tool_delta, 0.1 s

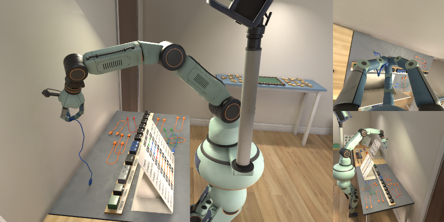R -380 452 914, -30 90 30, 29 -21 93, 4, tips 0 -11 146, 6 4 144, -11 6 146. Base. Camera 843, 2 41 91, 100 -4 0

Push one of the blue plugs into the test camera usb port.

R500500500500500500496t499509495i499500500m508490494 B500500500
